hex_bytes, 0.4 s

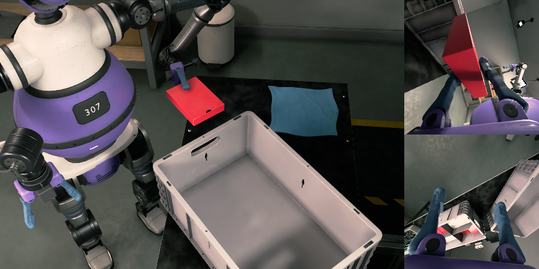R -387 900 564, 0 100 0, 80 0 61, 100. L -118 1180 1218, 33 -4 -94, -3 -100 4, 31. Camera 1396, -4 76 65, 100 5 0

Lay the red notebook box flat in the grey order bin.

8008008008008008000009F1B03B0D6B0733818C78
